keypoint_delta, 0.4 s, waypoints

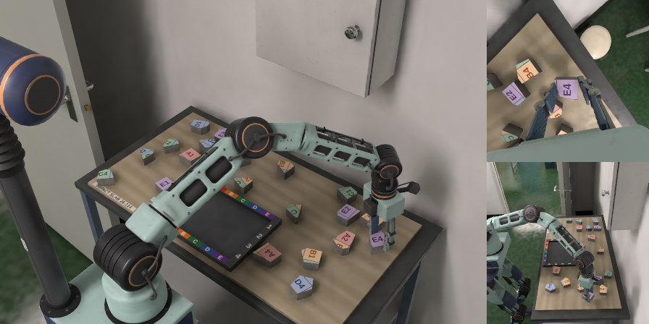R 338 1186 1059, 9 99 5, 45 0 -89, 49. Base. Camera 2094, -2 65 76, 100 3 0

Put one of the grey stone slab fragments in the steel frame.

R355484507522500495479501492
